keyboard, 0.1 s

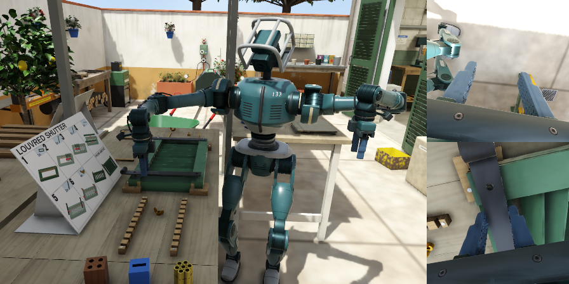R -245 496 1042, 4 100 0, 0 0 100, 29. L 523 383 1002, 0 100 0, -13 0 -99, 58. Base. Camera 569, 1 34 94, 100 -3 0

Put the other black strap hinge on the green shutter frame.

R> d1 s1 x29
